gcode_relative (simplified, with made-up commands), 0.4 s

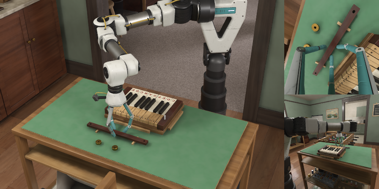R 523 -532 33, 3 -2 -100, -86 51 -4, 41, tips 0 -28 199, 23 13 199, -23 13 199. Base. Camera 1845 -456 1072, -84 2 -54, 4 100 -3

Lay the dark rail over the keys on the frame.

G91 G1 X0.0 Y0.2 Z-1.5 A0.0 B0.0 C0.0 S27.1
M100 (thumb) 0.0 4.9 0.1
M100 (index) -4.9 -2.9 -0.3
M100 (middle) 5.7 -2.5 -0.5
